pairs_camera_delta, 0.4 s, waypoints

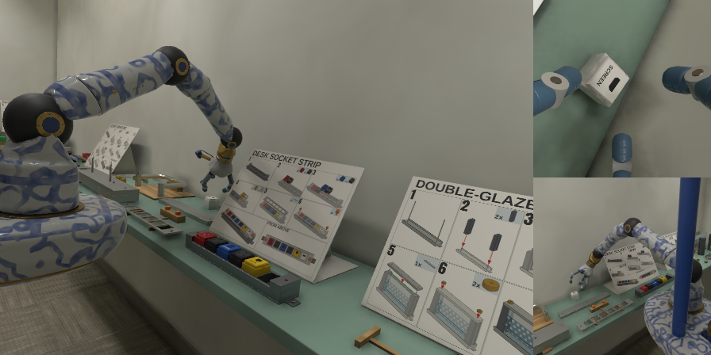R -200 27 1295, -33 63 70, 69 -34 64, 69, tips 0 -43 147, 37 21 146, -37 21 147. Base. Camera 338, 10 -98 -15

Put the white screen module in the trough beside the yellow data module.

position x=+0 y=-1 z=+19 rotation rx=+1.5 ry=-2.8 rz=-0.3 grip=+1 thumb thumb_x=+0 thumb_y=+0 thumb_z=+0 index index_x=+0 index_y=+0 index_z=+0 middle middle_x=+0 middle_y=+0 middle_z=+0 | base forward=+0 left=+0 turn_left=+0.0
